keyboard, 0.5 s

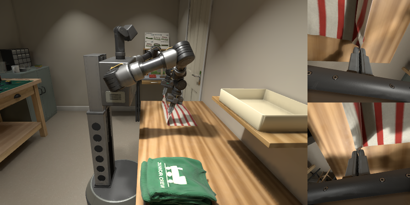R 127 464 1097, -26 97 -2, 97 26 5, 3. L 107 462 1515, -25 96 -10, -97 -26 -5, 2. Base. Camera 566, 1 34 94, 100 -2 0

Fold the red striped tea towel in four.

R> d41 f17 s1 j1 L> d40 f17 s1 i1 e1 j1 x2
